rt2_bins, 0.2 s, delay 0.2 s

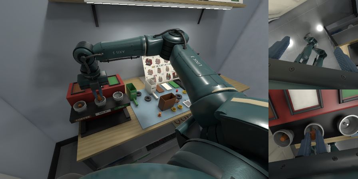R 481 -92 230, 14 -1 -99, -19 -98 -1, 12. L 340 400 350, 0 -1 -100, 65 -76 1, 110. Base. Head -34 38. Camera 101 -48 529, 65 -44 -62, -56 -83 0

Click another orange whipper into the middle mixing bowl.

0 128 128 119 128 128 128 254 128 128 128 128 128 128 0 128 128 128 128 128
